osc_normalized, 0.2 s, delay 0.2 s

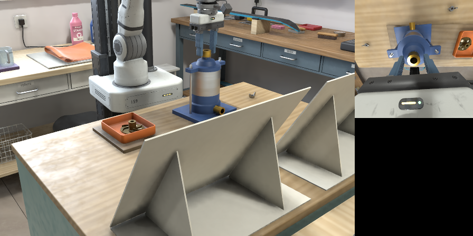R 510 69 232, -1 0 -100, 18 -98 0, 49. Camera 1540 -668 532, -79 48 -39, 52 85 0

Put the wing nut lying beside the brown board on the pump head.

[0.141, -0.149, 0.026, 0.000, 0.000, 0.000, 0.11]
